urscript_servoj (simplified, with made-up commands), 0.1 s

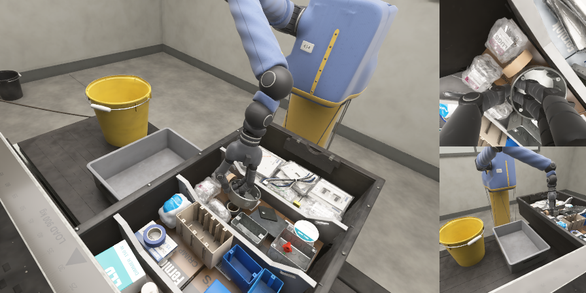R joints 110 -3 -125 75 -57 14 36, 922 147 155, 24 -1 -97, -67 72 -18, 1, tips 0 -13 176, 15 11 178, -15 10 178. Torso joints 791. Camera 1405 439 769, -63 -47 -62, -66 74 10
servoj([1.9192, -0.0451, -2.1886, 1.3094, -0.9957, 0.2428, 0.6234])
rq_move(254)
set_thumb([0.000, -0.013, 0.176])
set_index([0.015, 0.011, 0.178])
set_middle([-0.015, 0.010, 0.178])
set_torso([0.791])

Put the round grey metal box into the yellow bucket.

servoj([1.9427, -0.0382, -2.1755, 1.3091, -1.0126, 0.2611, 0.6134])
rq_move(255)
set_thumb([0.000, 0.000, 0.170])
set_index([0.015, 0.001, 0.173])
set_middle([-0.015, -0.002, 0.172])
